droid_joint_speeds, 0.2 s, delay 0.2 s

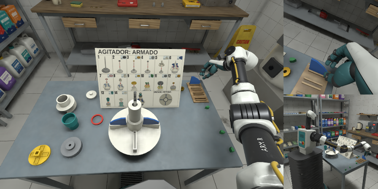R joints 53 45 48 56 -69 -9, 592 -579 86, 9 33 -94, 97 -26 0, 16, tips 15 31 124, 23 61 126, 6 62 125, -10 40 66, -21 39 60. Torso joints 235. Base. Head -18 42. Camera 137 -31 607, 61 -23 -76, -31 -95 4

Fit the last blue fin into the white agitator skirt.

[0.16, -0.21, -0.31, -0.18, 0.16, -0.13, 0.73, 0.000, -0.013, 0.000, 0.000, 0.015, 0.000, 0.000, 0.013, 0.000, 0.000, 0.000, 0.000, 0.000, 0.000, 0.000, 0.000, 0.000, 0.000, 0.00, 0.00, 0.00]
